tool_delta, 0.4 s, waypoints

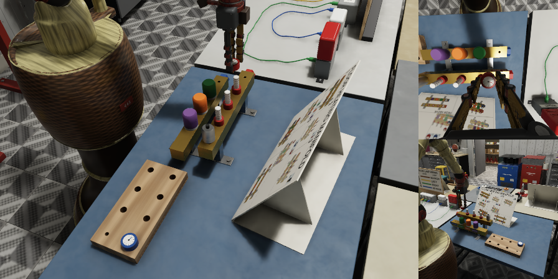R 17 656 922, -1 100 0, 39 0 92, 38. Base. Camera 859, -6 73 68, 100 8 0

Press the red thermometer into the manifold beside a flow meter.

R480548531499500500462 B500500500
